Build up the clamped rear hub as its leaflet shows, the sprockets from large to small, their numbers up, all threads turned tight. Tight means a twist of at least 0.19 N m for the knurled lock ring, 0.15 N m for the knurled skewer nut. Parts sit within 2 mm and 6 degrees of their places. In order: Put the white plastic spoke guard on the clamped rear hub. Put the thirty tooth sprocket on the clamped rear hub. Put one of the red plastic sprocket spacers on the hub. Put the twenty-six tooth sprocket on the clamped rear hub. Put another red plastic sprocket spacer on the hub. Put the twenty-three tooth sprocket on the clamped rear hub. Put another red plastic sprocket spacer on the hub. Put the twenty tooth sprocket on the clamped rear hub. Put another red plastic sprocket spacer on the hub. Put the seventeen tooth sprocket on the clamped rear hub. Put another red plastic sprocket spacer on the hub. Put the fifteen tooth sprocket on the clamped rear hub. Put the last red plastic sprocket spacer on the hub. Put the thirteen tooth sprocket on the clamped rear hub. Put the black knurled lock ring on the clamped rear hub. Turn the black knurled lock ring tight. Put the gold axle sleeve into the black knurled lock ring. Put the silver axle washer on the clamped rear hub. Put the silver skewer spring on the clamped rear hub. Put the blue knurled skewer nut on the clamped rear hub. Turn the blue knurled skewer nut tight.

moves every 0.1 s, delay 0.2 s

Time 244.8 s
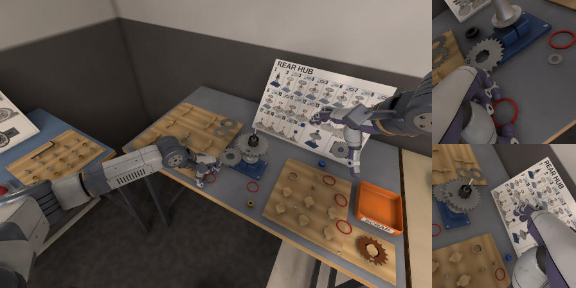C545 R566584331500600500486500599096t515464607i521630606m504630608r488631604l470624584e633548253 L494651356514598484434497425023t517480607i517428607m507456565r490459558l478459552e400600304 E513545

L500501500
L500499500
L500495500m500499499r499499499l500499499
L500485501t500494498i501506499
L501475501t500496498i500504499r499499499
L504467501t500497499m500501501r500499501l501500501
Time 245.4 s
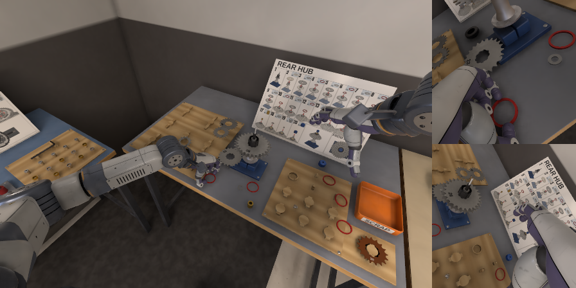C545 R566584331500600500486500599096t515464607i521630606m504630608r488631604l470624584e633548253 L494650356514598484433497425023t517480607i517428607m507455563r490458557l478459551e399600304 E513545

L507461502m500501502r500500501l501501502
L510453504r500500502
L512448505500501500500m500500502
L513446505
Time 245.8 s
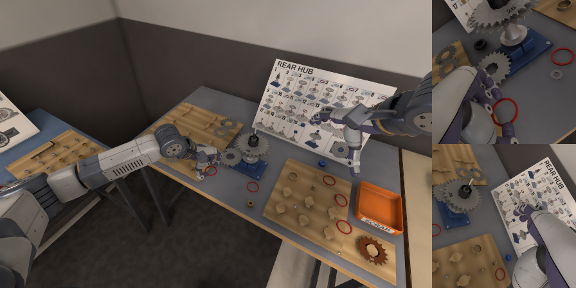C545 R566584331500600500486500599096t515464607i521630606m504630608r488631604l470624584e633548253 L496638356514598484434497425023t517479607i517428608m507455564r490457557l478458552e399597307 E513545

L514446505
L516446506500501500500
L519449508e523478524
L528457511e531479525
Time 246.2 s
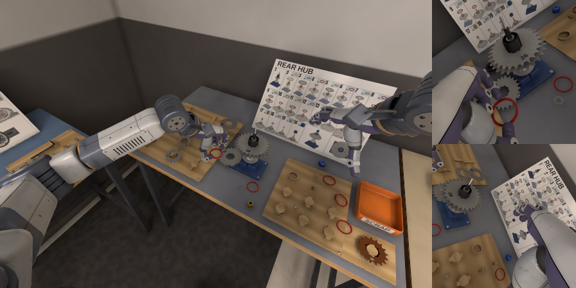C545 R566584331500600500486500599096t515464607i521630606m504630608r488631604l470624584e633548253 L501617358514598484433498426023t517479607i517428608m506455566r490458558l479459553e404590315 E513545

L538466515499501500500
L547480518
L549492519500501500500
L545503517
